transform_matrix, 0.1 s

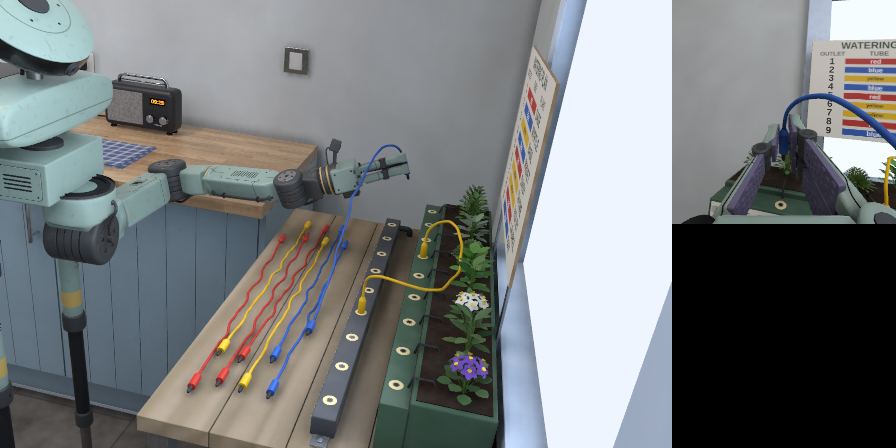R 819 269 219, 93 11 35, 9 -99 8, 11. Base. Camera 849 -1046 628, -11 91 -40, 98 16 10
matrix: -0.357 0.087 0.930 0.819 0.044 -0.993 0.110 0.269 0.933 0.080 0.351 0.219; gripper: 0.011
base: 0.000 0.000 0.000

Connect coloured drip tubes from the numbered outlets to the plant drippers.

matrix: -0.215 0.303 0.928 0.835 0.003 -0.950 0.311 0.262 0.977 0.069 0.203 0.231; gripper: 0.000
